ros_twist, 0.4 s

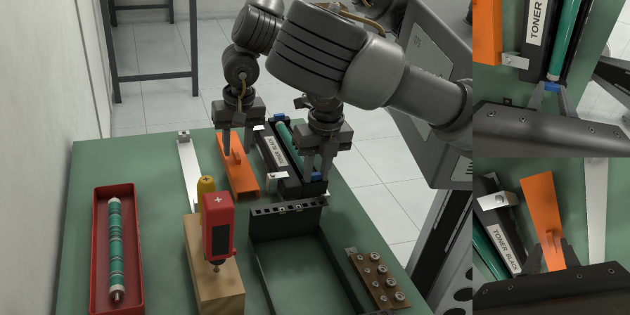R 504 -2 57, 0 0 -100, 97 23 0, 37. L 335 90 60, 0 0 -100, -97 -23 0, 27. Base. Camera 521 810 646, -2 -80 -60, -100 0 3

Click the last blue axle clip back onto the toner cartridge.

right_twist: {linear: {x: 0.000, y: 0.001, z: -0.025}, angular: {x: 0.00, y: 0.00, z: 0.00}}
right_gripper: {position: 0.037}
left_twist: {linear: {x: -0.001, y: 0.000, z: -0.035}, angular: {x: 0.00, y: 0.00, z: 0.00}}
left_gripper: {position: 0.000}
cmd_vel: {linear: {x: 0.000, y: 0.000}, angular: {z: 0.000}}
